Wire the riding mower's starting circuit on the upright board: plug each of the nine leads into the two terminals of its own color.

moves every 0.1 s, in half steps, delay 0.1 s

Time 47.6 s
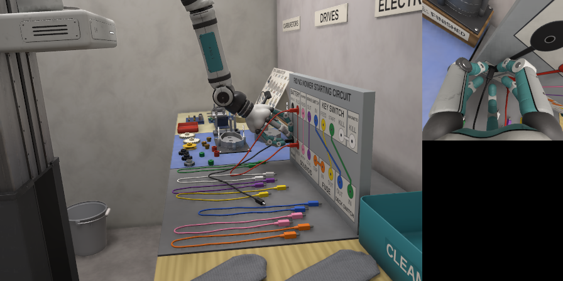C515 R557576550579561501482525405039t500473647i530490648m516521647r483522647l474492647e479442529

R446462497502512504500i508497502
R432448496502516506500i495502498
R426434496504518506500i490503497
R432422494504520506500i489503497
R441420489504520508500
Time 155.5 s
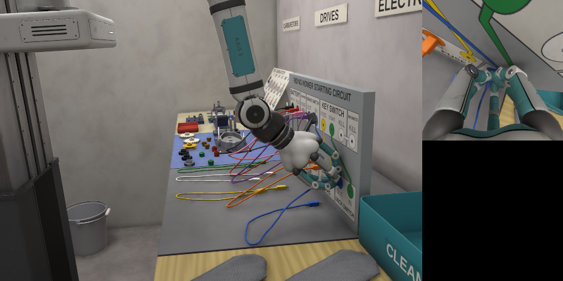C515 R567580450573568501480523405004t500492641i506499640m504508641r496513643l489492643e492440457

R520498499
R520496499500500496500
R516496499501500488500
R512494499501500482500
R510494501501500486500t500519485
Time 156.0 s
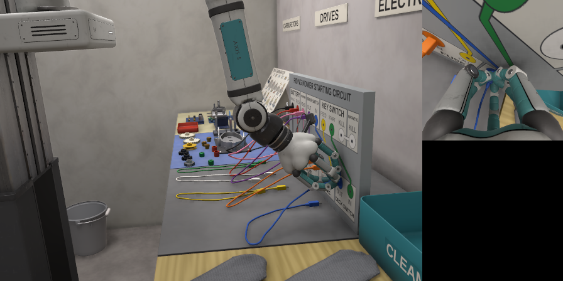C515 R567580450578563501481525405004t500492640i507499640m504507641r496513643l489492643e492442456

R508494500
R508494500
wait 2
R504494500t500516487i476507478m485478477r516472473l529515473
R500494500t500503497i491502493m494491492r507485489l514509489
R498494500t500487504i511496504m507508503r494503501l494501501
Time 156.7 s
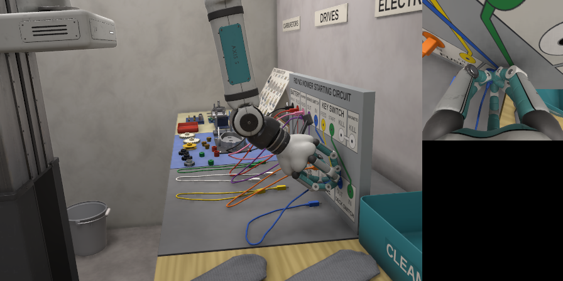C515 R567580450579561501482525405004t500492641i507498640m504507641r496513643l489492643e492443456

Rt500481506i518494507m511515506r489510504l486499504
R498492500t500484505i517495506r488510504l484499504
R498492500i518494506m507509504r488509503l485500503
R500490498i518494506r494503501l494500501
R498488498i518494505r499500500l500501500
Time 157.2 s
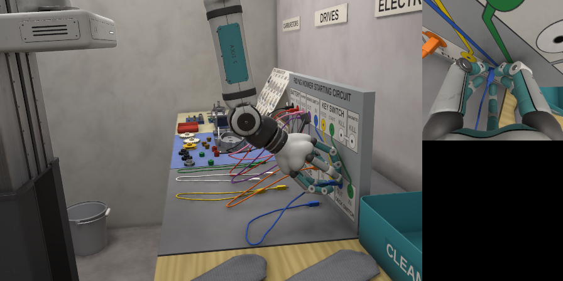C515 R565579450579561501482525405039t500473647i518494644m515521646r482524647l472491647e492442456

R490480499i517494505
R480476499i516495504
R466472498500498502500i512496503
R454474503500496506500r501499500
R453480517500496508500i494502499
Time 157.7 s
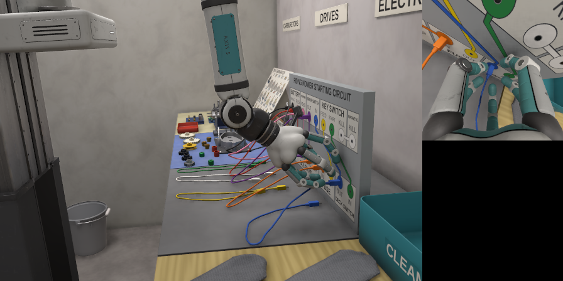C515 R558573450578562502483525405038t500473647i536488649m516521647r484522647l474492647e491434454

R460492536499496510500i491503498
R483512553497494512500i491503498
R505530560497494512500i494502499
R521548549499494510500
R530560530500494508500
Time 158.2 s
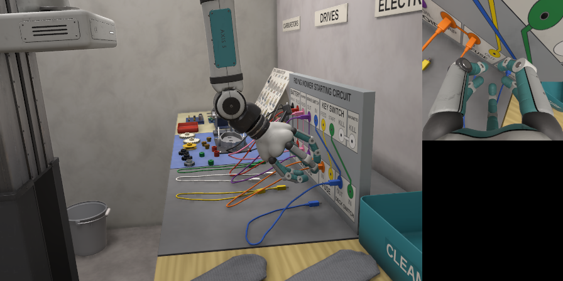C515 R556579463572570505485522403038t500473647i526492647m516521647r484522647l474492647e493435463

R525562513500496506500
R514554505500498504500
R504536500
R500520498
R498510498
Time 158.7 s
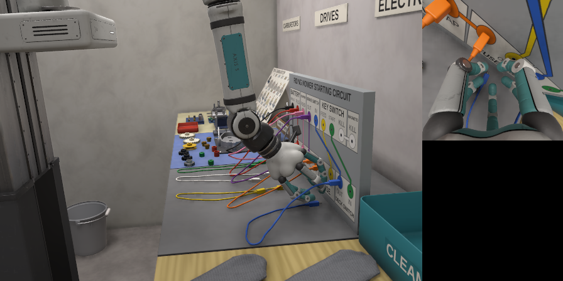C515 R560591465569572506487521403038t500473647i526492647m516521647r484522647l474492647e494447465

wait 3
Rm499501500
hold
hold
R498510500500500500500
R498520500500498500500m500501500
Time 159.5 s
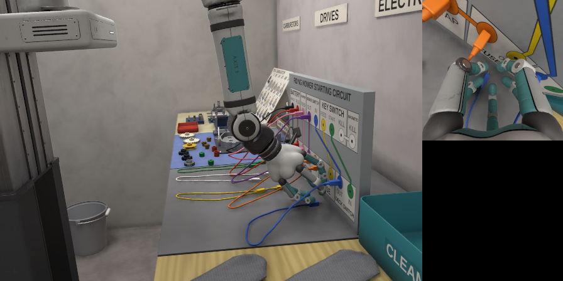C515 R560592465569572506487521403038t500473647i525492647m516522647r484522647l474492647e494447464

R498522500
R498518500t500501500
R498512500m499501500
hold
R500502498
